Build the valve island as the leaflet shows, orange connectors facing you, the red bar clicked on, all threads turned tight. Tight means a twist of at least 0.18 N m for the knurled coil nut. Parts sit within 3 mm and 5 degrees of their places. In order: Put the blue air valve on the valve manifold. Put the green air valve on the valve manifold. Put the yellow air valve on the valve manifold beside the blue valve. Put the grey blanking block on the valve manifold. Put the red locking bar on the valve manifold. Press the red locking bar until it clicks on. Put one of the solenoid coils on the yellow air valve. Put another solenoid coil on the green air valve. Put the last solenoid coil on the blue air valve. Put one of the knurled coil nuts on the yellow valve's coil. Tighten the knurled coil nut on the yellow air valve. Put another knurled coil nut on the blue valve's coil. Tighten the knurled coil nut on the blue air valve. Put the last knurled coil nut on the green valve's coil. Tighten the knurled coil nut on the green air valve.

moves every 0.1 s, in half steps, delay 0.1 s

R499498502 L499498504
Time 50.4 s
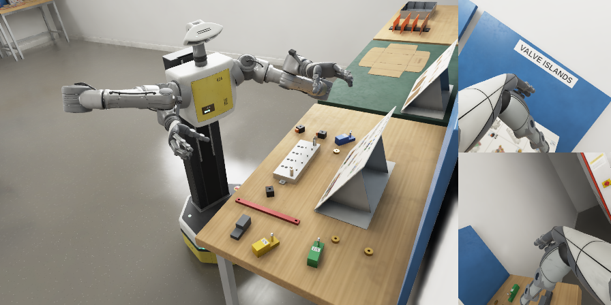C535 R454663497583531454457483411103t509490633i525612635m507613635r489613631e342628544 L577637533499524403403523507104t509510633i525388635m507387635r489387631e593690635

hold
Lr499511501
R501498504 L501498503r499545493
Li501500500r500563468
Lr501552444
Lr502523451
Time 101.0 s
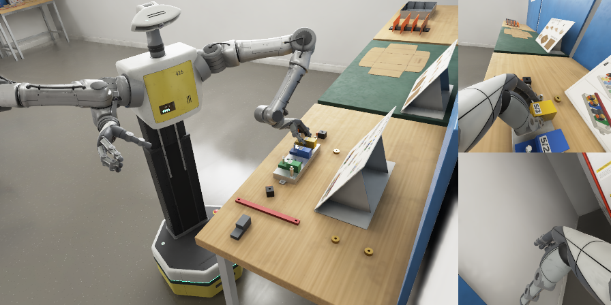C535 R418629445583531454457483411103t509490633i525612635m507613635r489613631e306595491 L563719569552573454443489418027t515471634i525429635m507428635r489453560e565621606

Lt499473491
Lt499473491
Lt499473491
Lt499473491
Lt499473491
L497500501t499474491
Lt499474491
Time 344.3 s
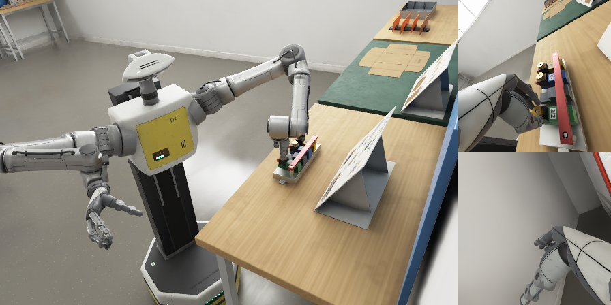C535 R410663409583531454458483411103t509490633i525612635m507613635r489613631e297627455 L534714539500600500496500400024t515469634i526429635m506428636r489455561e551631585

L501500504498384499500t500502500i500499500m500499500r500501504e500514544
L501500504497384501500r500501506
L501500504497386501500r500501506
L501502504499386502500t500501500r500500505
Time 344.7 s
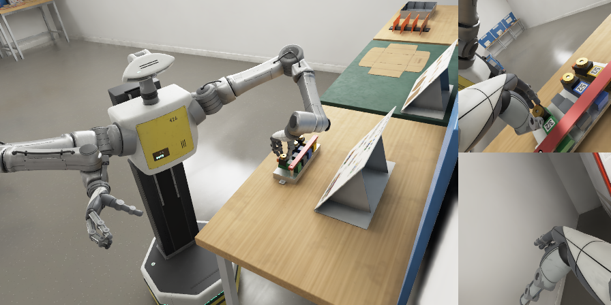C535 R410662409584531454458483411103t509490633i525612635m507613635r489613631e297627456 L534714539501600500571500429028t515471634i526427635m506427636r489456566e551634594

L499500504497386501500r500500504
L499498504497386501500m500501500r500500503
L498498506497412501500t500497500i500501500m500502500
L499500504497448501500t500501500i499500500m500501500
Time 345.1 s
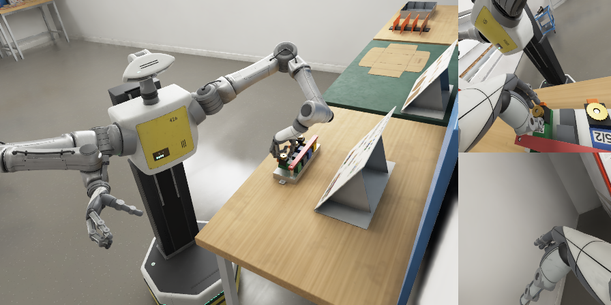C535 R410662410584531454458483411103t509490633i525612635m507613635r489613631e297627456 L534714539500600501600500501028t515471634i526428635m506427636r489456571e547636611

L497500501498478499500t500500501
Lt500501500
Li501500500
Lt500498500i501500500m500501500
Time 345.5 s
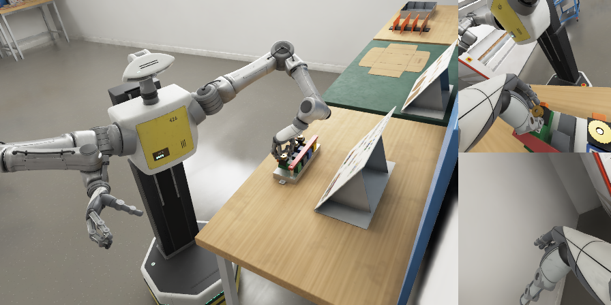C535 R410662409584531454458483411103t509490633i525612635m507613635r489613631e298627455 L534714539500600500599500516027t515471634i525428635m506428636r489456571e545636618

Lt501495500i500503500m500505500
Li500505500
Lt501495500m500506500
Lt500501500i500505500m500500499
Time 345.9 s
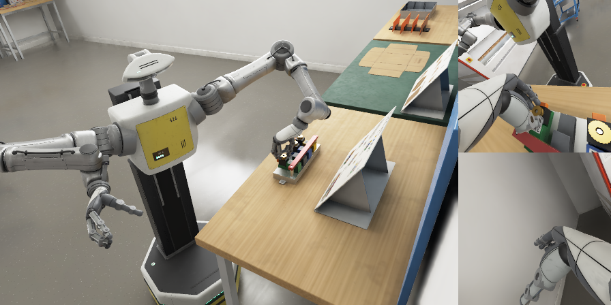C535 R410662410584531454458483411103t509490633i525612635m507613635r489613631e297627455 L534714539500600500599500516021t515468634i526431635m506431636r489456571e545636618

Lt501490497i499504499m500506497r500500499
Lt503475491i498510496m500512494r500500497
Lt504467487i498514495m500516493
Lt503474490i498511496m499513494r500500497
Lt502474490i498512496m499514494r500500497
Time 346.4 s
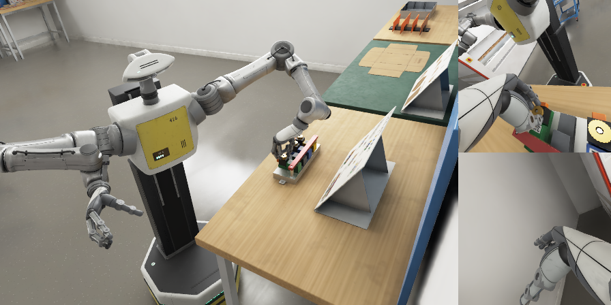C535 R410662410583531454458483411103t509490633i525612635m507613635r489613631e297627455 L534714539500600500599500516017t516465634i526433635m507432635r489456568e545636618

Lt503474490r500500497
Lt503473490r500500497
Lt503473489i498513495m500515494r500499497
Lt503472489r500499497
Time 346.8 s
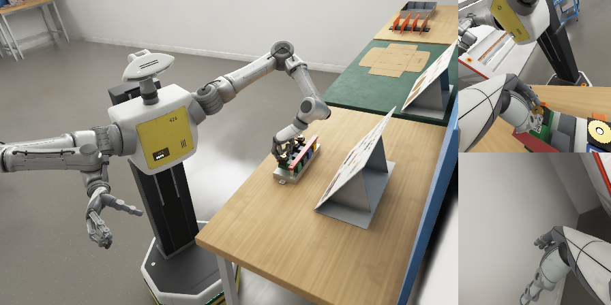C535 R410662410583531454458483411103t509490633i525612635m507613635r489613631e297627455 L534714539500600500599500516017t516465634i526433635m507432635r489456564e545636618

Lt503471488i497514495r500499497
Lt503470488m499516493r500499498
L497498501500524500500t503469487r500499498e509494474
L498498499500558500500t503469487i498515495r500499499
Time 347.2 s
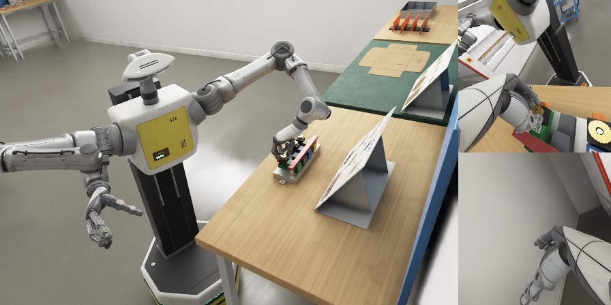C535 R410662410583531454458483411103t509490633i525612635m507613635r489613631e297627455 L534714539500600500599500515017t516465634i525433635m507432635r489455561e545636618

L498498499500580500500t503467486m499517493r500499499
L496498499500584500500t504465484i497517494m499518492
L496498499500586500500t504465484
L496498501501586498500t504465484e517492427
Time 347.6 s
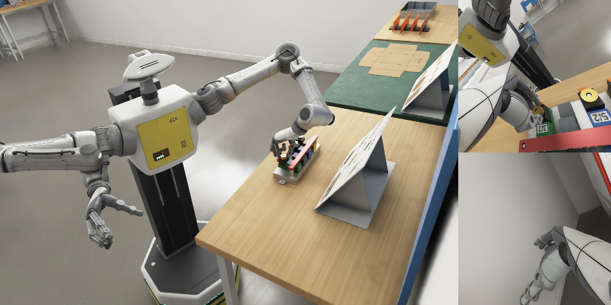C535 R410663409583531454458483411103t509490633i525612635m507613635r489613631e297628456 L534714539499600499592500461017t516465634i526433635m507432635r489454560e549635606

L497498501501562498500t504465484
L497498501503528499500t504465484
Lt504465484i498518493
Lt504465484
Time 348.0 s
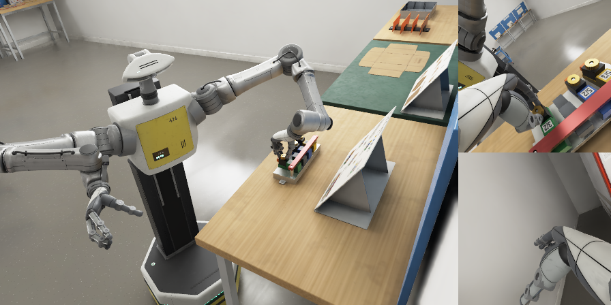C535 R410663409584531454458483411103t509490633i525612635m507613635r489613631e297627455 L534714539500600500573500432016t516465634i525432635m507433635r489454560e551634597

Lt504465484
Lt504465484
L497498501500502500500t504465484
L497498501500512500500t504465484
L497498501498524499500t504465484
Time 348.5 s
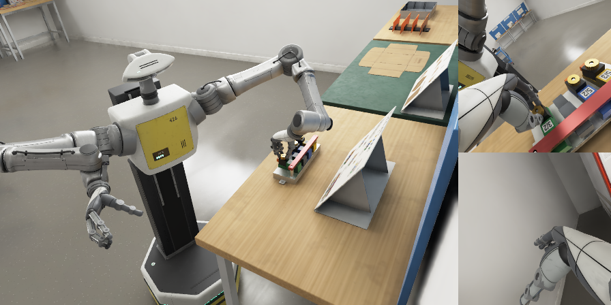C535 R410662410584531454458483411103t509490633i525612635m507613635r489613631e297627456 L534714539499600500573501432016t516465634i527433635m507433635r489454560e551634596

L497498501498524499500t504465484
Lt504465484
Lt504465484
Lt504465484
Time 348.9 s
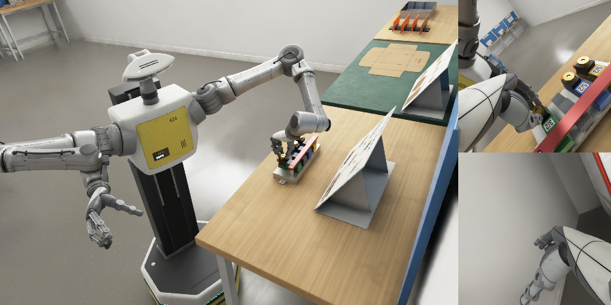C535 R410662410584531454458483411103t509490633i525612635m507613635r489613631e297627455 L534714539499600500564500424016t516465634i527433635m507433635r489454560e551634595

Lt504465484
Lt504465484
Lt504465484
L499498502501518498500t504465484
L497498503501540498500t504465484
L497498501500538500500t504465484
Lt504465484
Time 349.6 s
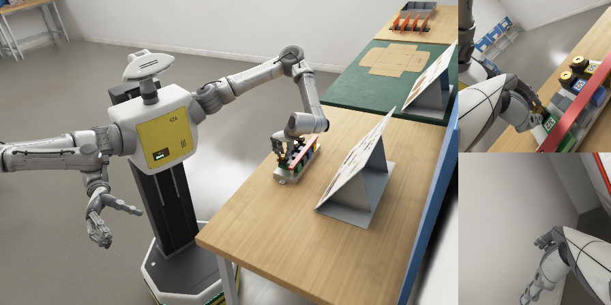C535 R410662410583531454458483411103t509490633i525612635m507613635r489613631e297627456 L534714539500600500555500416016t516465634i527433635m507433635r489454560e552634593

Lt504465484i496518493
Lt504465484
Lt504465484
Lt504465484
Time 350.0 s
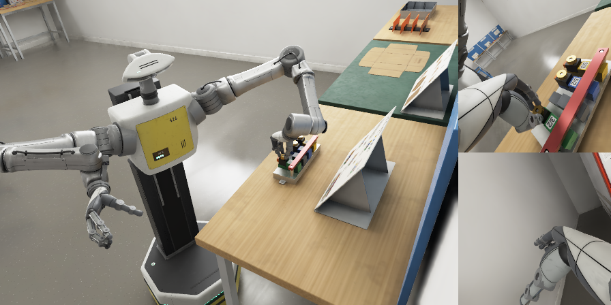C535 R410662409584531454458483411103t509490633i525612635m507613635r489613631e297627456 L534714539499600500548500412016t516465634i526432635m507433635r489454560e552634591

Lt504465484
L499498504501512498500t504465484
L499498504501524498500t504465484
L499498502500524500500t505465484m499516492
Lt504465484i497519493
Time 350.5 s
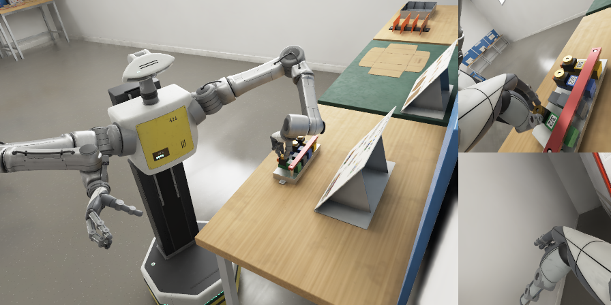C535 R409662409584531454458483411103t509490633i525612635m507613635r489613631e297627456 L533714539500600500540500408016t516465634i526431635m507434635r489454560e552634590

Lt504466484i497520492m499515493
Lt504466484m499514493
Lt504466484
Lt504466484
L499498502500500500500t504466485m500513494
Lt504466485i496521492
Lt504466485
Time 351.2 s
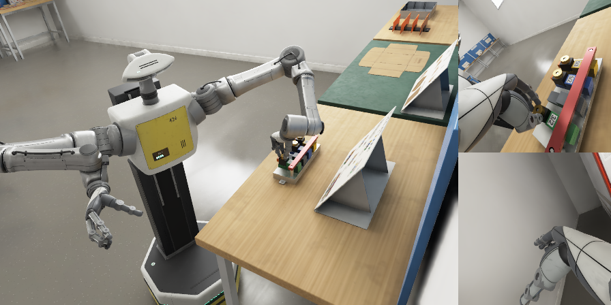C535 R410662409584531454458483411103t509490633i525612635m507613635r489613631e297627455 L533714539499600500537501407015t516464633i527431635m506436635r489454560e552634589

Lt504466484
Lt504466484
L499498502t504466485
Lt504466485
Lt504466485
Lt504466485
Lt502479492i498513496m500508497
Lt500496499i500502499m500501499
Lt500501500i500499500m500499500
hold
Lt500500499i500499500
Lt500500499m500499500
Lt500503500i500496500m500496500
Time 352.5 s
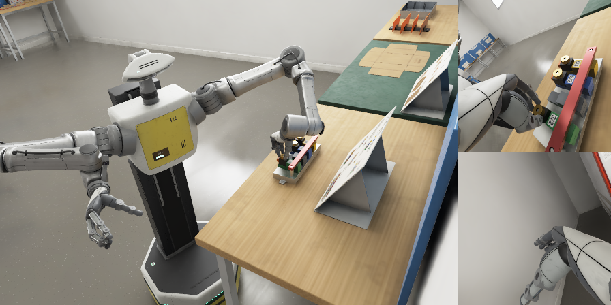C535 R410662409584531454458483411103t509490633i525612635m507613635r489613631e297627455 L533714539499600500537501407020t516467633i527428635m506434635r489454560e552634589

Lt499506501i499496500m500493500r500502504
Li499497500m501494500r500503507
Lt500502500i499500500m501497500r500503507
Li500502500r500501506
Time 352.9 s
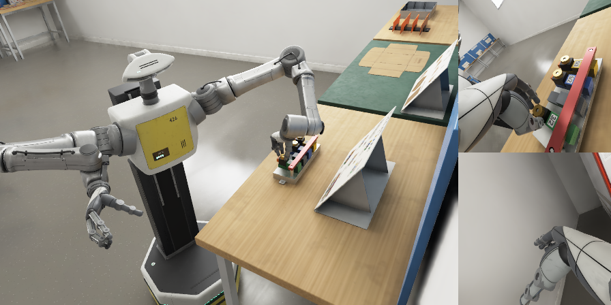C535 R410662410584531454458483411103t509490633i525612635m507613635r489613631e297627455 L533714539499600500537501407030t515472634i526425635m506427635r489456564e552634589

Lr500500504
Lr500500503
Li500501500r500500502
hold
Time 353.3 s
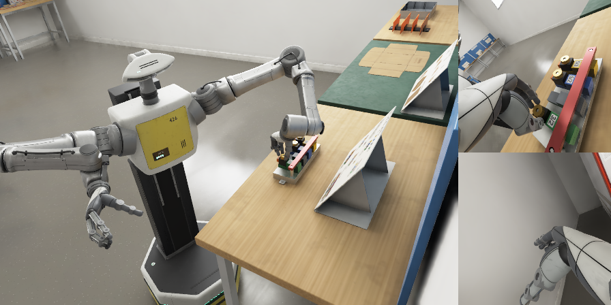C535 R410662410584531454458483411103t509490633i525612635m507613635r489613631e297627455 L533714539499600500537501407029t515471634i526427635m507427635r489457571e552634589

hold
L502498505
L506498508498490499500
L504498508499464497500
L501498504500442500500
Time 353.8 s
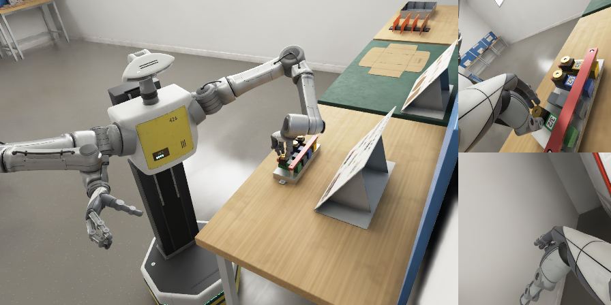C535 R410662409584531454458483411103t509490633i525612635m507613635r489613631e297627455 L534714539500600500542500409028t515471634i526427635m507427635r489457571e552634591

L499498502500432500500
L499500502500438500500
L501498503500456500500
L499498502499476502500
